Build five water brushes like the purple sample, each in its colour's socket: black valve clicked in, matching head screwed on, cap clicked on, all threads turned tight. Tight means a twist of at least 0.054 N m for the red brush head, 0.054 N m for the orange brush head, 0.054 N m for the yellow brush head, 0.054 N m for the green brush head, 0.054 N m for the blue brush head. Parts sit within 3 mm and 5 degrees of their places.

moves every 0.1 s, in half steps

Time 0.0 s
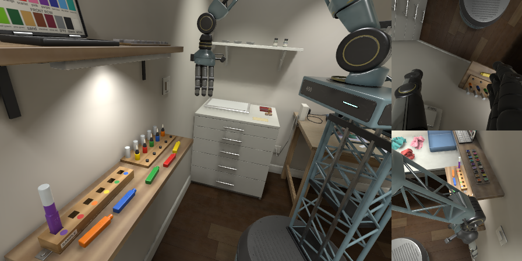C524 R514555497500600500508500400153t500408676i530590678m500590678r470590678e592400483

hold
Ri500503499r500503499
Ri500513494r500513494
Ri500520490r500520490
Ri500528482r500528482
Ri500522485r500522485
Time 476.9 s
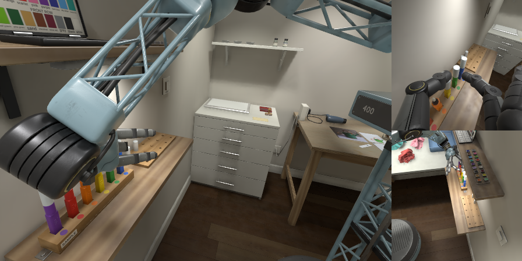C524 R450571364480546586597497524022t500476676i530625657m500522678r470625657e530469368

R500522500
R500526500
R502526500
R502528500
R502528500
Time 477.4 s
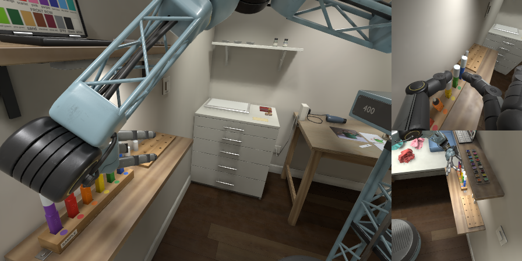C524 R450572364479546586597500524021t500478675i530625657m500522678r470625657e530470368

Rt500496502
hold
Rt500495503
hold
R502524500t500494503
R502506500
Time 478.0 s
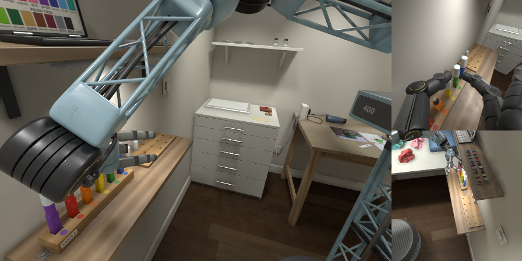C524 R450572364479546586597500524021t500477675i530625657m500522678r470625657e530470368

R502486500t500494502
R500476500
R502474502t500496501m500501500
R514478518498494496500t500500499m500502500
R528482542496486496500t500502499e520448560
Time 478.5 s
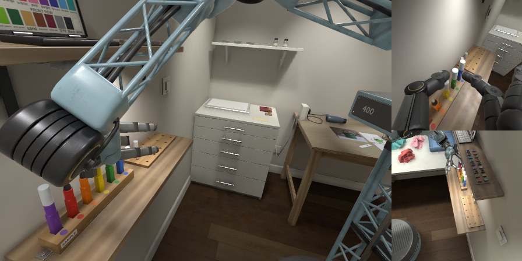C524 R451567365478547585596496527027t500472677i530625657m500523678r470625657e532465370

R542482576494476494500
R550486598492468494500
R548498608490460492500
R544516612490454492500
R532538614492452492500e560452618
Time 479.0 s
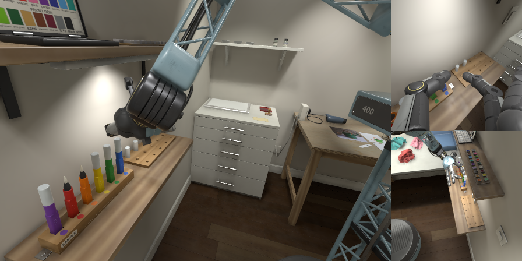C524 R461567390454554571582494557027t500474676i530625657m500524678r470625657e544445396

R522554612494450494500e554478616
R508568606494450496500e548502614
R498578602494452498500
R490584598496452500500
R486586594498454500500
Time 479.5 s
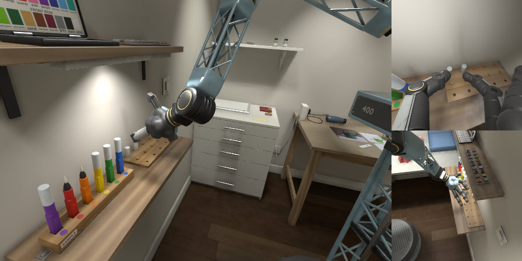C524 R461585415431558544551495586027t500474676i530624657m500524678r470625657e555446423

R486578586500458502500
R484566574500462504500
R484548552500470504500
R482528532500480504500
R486512514
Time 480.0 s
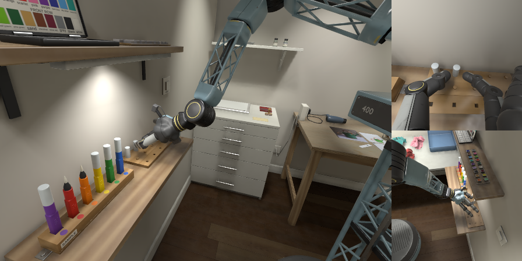C524 R457598429421556525528495596027t500474676i530624657m500524678r470625657e562459442

hold
hold
hold
hold
hold
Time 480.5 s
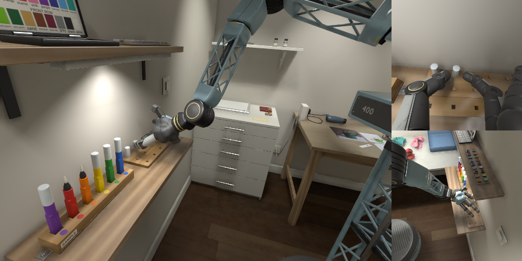C524 R457598429421556525528495596027t500474676i530624657m500524678r470625657e562460443

R492504502500498500500
R486506502
R480510506
R478510506
R482510504
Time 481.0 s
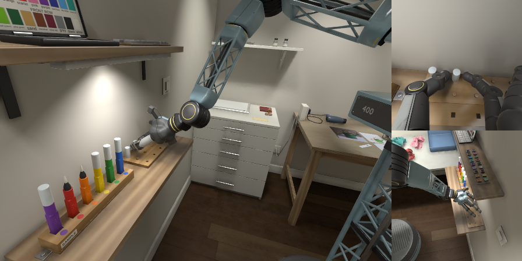C524 R453600430421556525527495596027t500474676i530624657m500524678r470625657e561462443

R486506504
hold
hold
hold
Rt500505500m500496500
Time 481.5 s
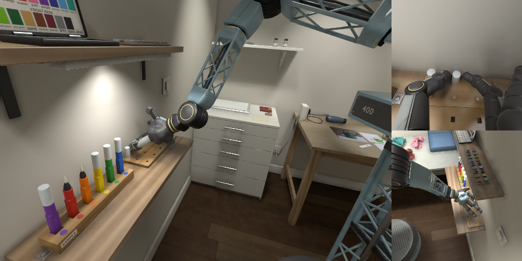C524 R452601430421556525527495596027t500474676i530624657m500524678r470625657e560463442

Rt500506500m500494500
Rt500506500
Rt500505500m500495500
Rt500503499i500499501m500497499r500498502
Ri500497502r500495504
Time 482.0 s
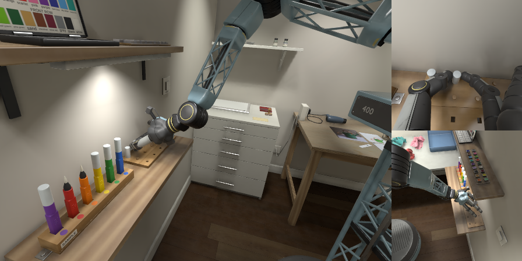C524 R452601430421556525527495596017t500479677i530624657m500519679r470624658e560463442

Ri500496503m500497498r500494505
Ri500496503
Ri500495504r500496503
hold
hold
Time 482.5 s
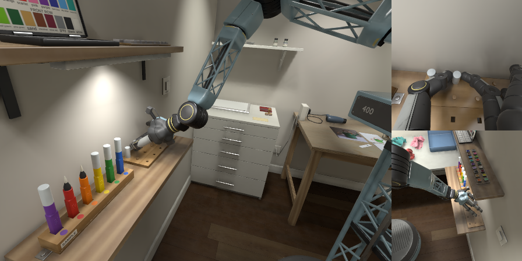C524 R452601430421556525527495596017t500479676i530617663m500519678r470617663e560463442

R500488500
R502476496
R514468480500504498500i500499501r500499501
R528468456498510498500
R538462432498520496500
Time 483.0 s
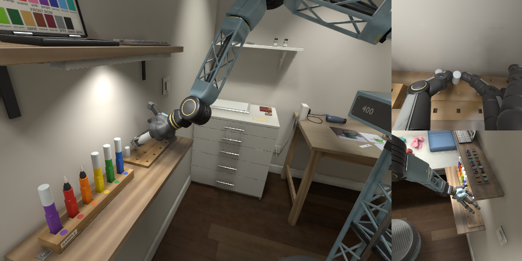C524 R455594425422557527531496595017t500479676i530616664m500519678r470616664e561457439

R544458416496528494500
R542454400496534494500e466446412
R538454394498536494500e464454406
R530454388498538494500e462462400
R524452386500540494500e462472398
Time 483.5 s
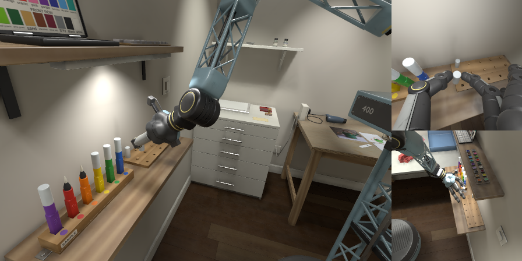C524 R465583401436561546557497582017t500479676i530616664m500519678r470616664e553445419

R514452384500540496500
R504454384500540496500
R490456386502542498500
R480458386502544498500
R464460388504544500500e452542398
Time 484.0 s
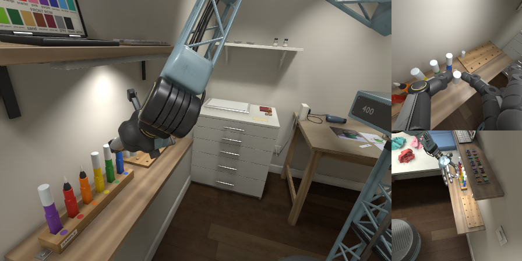C524 R465572373457562566582495557017t500479676i530616664m500519678r470616664e544444394

R448460396504544502500
R438468414506542502500
R430474428506536502500
R430482444506532502500
R428486458506528504500
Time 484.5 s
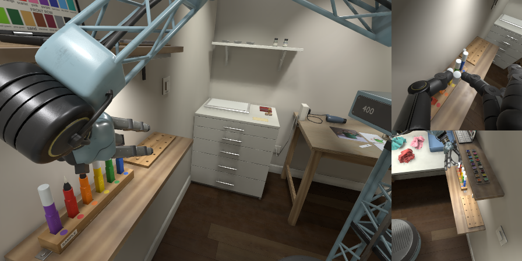C524 R449565354481559579596494527017t500479676i530616664m500519678r470616664e533460370

R438494474506522504500
R456504486506514504500
R476508496
hold
hold
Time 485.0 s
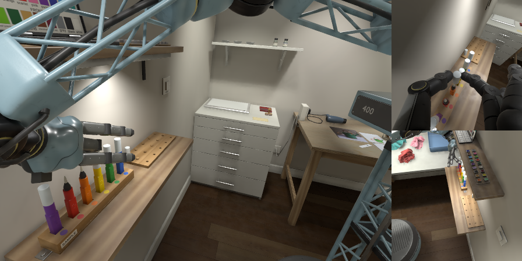C524 R441566351488556582598495518017t500479676i530616664m500519678r470616664e530472358

hold
hold
hold
R498500496498500500500
R498500492496500500500
R498504492496500500500
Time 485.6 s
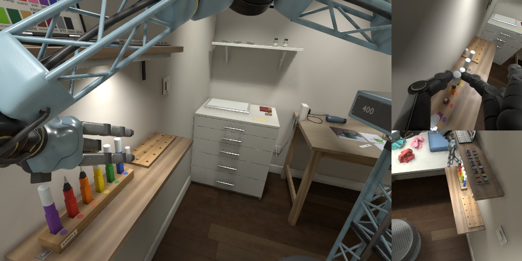C524 R441566351487557581598495518017t500479676i530616664m500519678r470616664e530472359

R500508494
R500516498
R500520498
R500524500
R500524500
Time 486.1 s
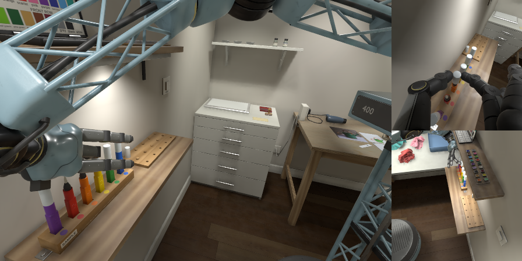C524 R441570350487558581598496518017t500479676i530616664m500519678r470616664e529474358

R500526500
R500526500t500501499m500498499
R500522500t500501500m500499500
R500514500t500499500m500501500
R500506500
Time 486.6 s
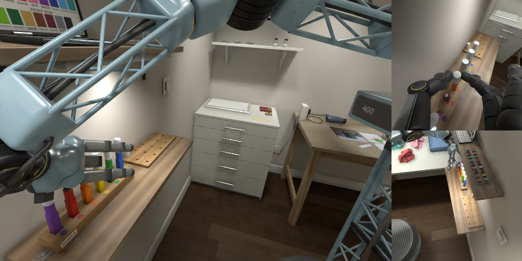C524 R441575350487557581598496518018t500479676i530616664m500520678r470616664e529478357

Rt500499500m500501500
Rt500498500m500501500
Rt500498500m500502500
Rt500497500i500502499r500502499
Rt500498500i500505496m500501500r500505496
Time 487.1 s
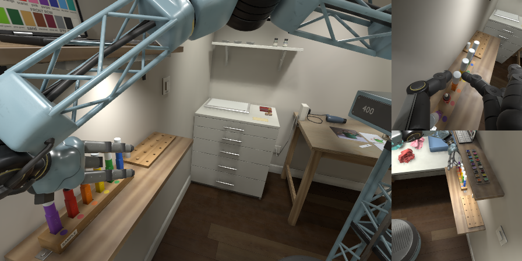C524 R441576350487558581598496518022t500477676i530616664m500522678r470617664e529478357

Ri500506495r500506495
R500498502i500506495r500505496
R502490502
R502478500504500500500r500505496
R508472502508500502500i500501499r500503497
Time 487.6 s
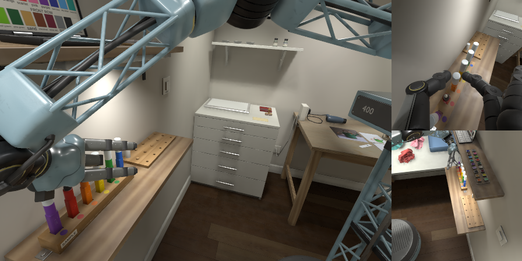C524 R441574350487557581598495519024t500475676i530624658m500522678r470623659e529477357

R518474504512500502500
R524482508514500502500r500502498
R526492508514500502500i500502498
R520500506510502502500r500504496
R512504506506502500500
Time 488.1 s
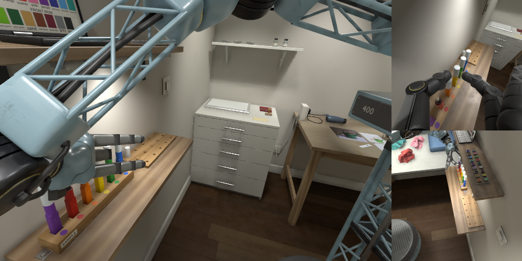C524 R446570351486548587598496518024t500475676i530623659m500522678r470622659e530474356

R506506504
R502508502
R502510500r500503497
R500512500
R500514500r500504496
